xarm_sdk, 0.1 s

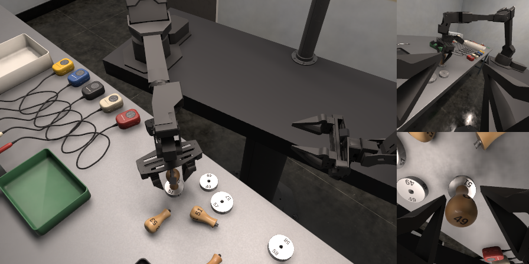R 459 -99 43, 0 0 -100, 83 -56 0, 55. L 282 128 181, 35 -94 1, -94 -35 0, 66. Camera 796 194 756, -54 -35 -76, -53 85 -1
right.set_servo_cartesian([458.9, -99.3, 42.7, -179.9, -0.1, 56.1])
right.set_gripper_position(714)
left.set_servo_cartesian([281.8, 128.4, 181.1, -2.3, -89.6, 112.7])
left.set_gripper_position(844)

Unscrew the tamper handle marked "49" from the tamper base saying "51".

right.set_servo_cartesian([457.6, -96.7, 43.1, -179.8, -0.4, 56.4])
left.set_servo_cartesian([281.8, 128.3, 181.0, -0.9, -89.7, 111.2])
